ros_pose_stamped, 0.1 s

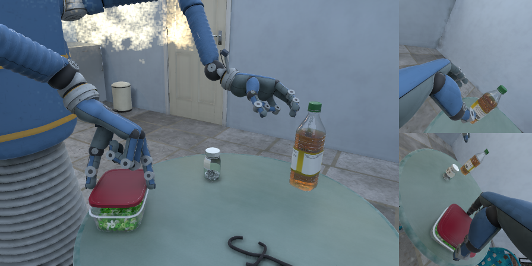R 616 -48 822, 19 -29 -94, 85 53 1, 93, tips 25 -5 198, 27 154 201, 11 72 101, -19 69 90. L 856 482 923, 69 -56 -45, -63 -78 0, 99, tips 27 -12 198, 42 -137 200, 11 -138 200, -19 -64 106. Camera 1162 -535 1233, -49 79 -36, 85 53 1
right_pose: {position: {x: 0.6157, y: -0.0477, z: 0.8217}, orientation: {x: 0.477, y: 0.861, z: -0.083, w: 0.155}}
right_gripper: {position: 0.0928}
right_thumb: {thumb_x: 0.0254, thumb_y: -0.0055, thumb_z: 0.1984}
right_index: {index_x: 0.0270, index_y: 0.1541, index_z: 0.2012}
right_middle: {middle_x: 0.0111, middle_y: 0.0724, middle_z: 0.1008}
right_ring: {ring_x: -0.0193, ring_y: 0.0690, ring_z: 0.0903}
left_pose: {position: {x: 0.8557, y: 0.4819, z: 0.9234}, orientation: {x: 0.804, y: -0.285, z: 0.492, w: 0.176}}
left_gripper: {position: 0.0993}
left_thumb: {thumb_x: 0.0265, thumb_y: -0.0123, thumb_z: 0.1985}
left_index: {index_x: 0.0415, index_y: -0.1375, index_z: 0.1997}
left_middle: {middle_x: 0.0107, middle_y: -0.1375, middle_z: 0.1999}
left_ring: {ring_x: -0.0186, ring_y: -0.0643, ring_z: 0.1062}

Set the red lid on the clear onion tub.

right_pose: {position: {x: 0.6156, y: -0.0487, z: 0.8141}, orientation: {x: 0.477, y: 0.861, z: -0.083, w: 0.155}}
right_gripper: {position: 0.0776}
right_thumb: {thumb_x: 0.0258, thumb_y: 0.0015, thumb_z: 0.1995}
right_index: {index_x: 0.0264, index_y: 0.1474, index_z: 0.2019}
right_middle: {middle_x: 0.0111, middle_y: 0.0720, middle_z: 0.1011}
right_ring: {ring_x: -0.0188, ring_y: 0.0686, ring_z: 0.0905}
left_pose: {position: {x: 0.8558, y: 0.4817, z: 0.9234}, orientation: {x: 0.803, y: -0.285, z: 0.492, w: 0.176}}
left_thumb: {thumb_x: 0.0264, thumb_y: -0.0126, thumb_z: 0.1985}
left_index: {index_x: 0.0415, index_y: -0.1373, index_z: 0.1997}
left_middle: {middle_x: 0.0106, middle_y: -0.1381, middle_z: 0.1999}
left_ring: {ring_x: -0.0186, ring_y: -0.0645, ring_z: 0.1057}
